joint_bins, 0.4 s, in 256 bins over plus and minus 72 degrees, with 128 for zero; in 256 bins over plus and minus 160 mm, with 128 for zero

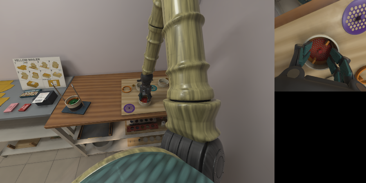R joints 146 24 -27 128 -12 -12 51, 482 -507 51, 0 0 -100, 96 27 0, 64. Torso joints 674. Base. Head -44 43. Camera 109 -57 678, 53 -51 -68, -69 -72 0

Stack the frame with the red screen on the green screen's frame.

125 129 129 127 128 131 128 144 127 128 128 128 128 128
